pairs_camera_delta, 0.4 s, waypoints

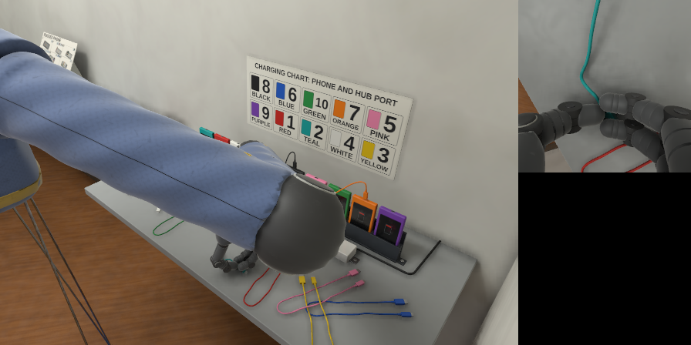R -59 263 1060, 0 84 55, 91 -23 36, 0, tips 0 -12 160, 15 4 160, -15 6 159. Base. Camera 1661, 1 -84 -54

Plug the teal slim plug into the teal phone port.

position x=-3 y=-9 z=+17 thumb thumb_x=+0 thumb_y=+4 thumb_z=-3 index index_x=+0 index_y=-3 index_z=-2 middle middle_x=+0 middle_y=-1 middle_z=+0 | base forward=+0 left=+0 turn_left=+0.0
